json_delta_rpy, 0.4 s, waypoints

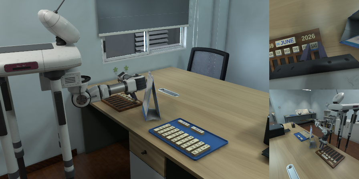R 714 395 815, 45 11 -89, 24 -97 0, 25. Base. Camera 64 -1351 1558, 33 88 -34, 93 -36 -3

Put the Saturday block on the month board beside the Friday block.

{"arm": {"position": {"x": 1.1, "y": -0.4, "z": -6.6}, "rotation": {"roll": 0.0, "pitch": -0.1, "yaw": 0.1}, "grip": 0.17}, "base": {"forward": 0.0, "left": 0.1, "turn_left": 0.0}}
